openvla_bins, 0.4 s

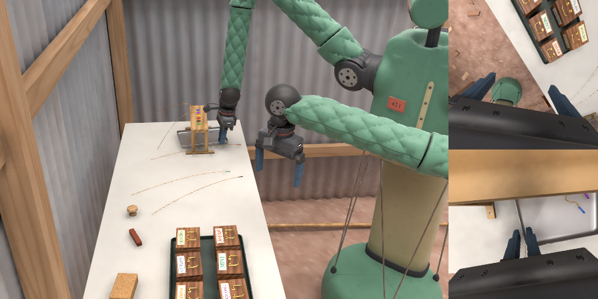R -12 -39 1952, -16 88 44, -23 -47 85, 14. L 143 65 1217, 0 87 49, -76 -32 56, 110. Camera 1740, 0 -87 -49

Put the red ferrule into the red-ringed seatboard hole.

132 115 120 128 124 134 31 129 127 128 128 128 128 255
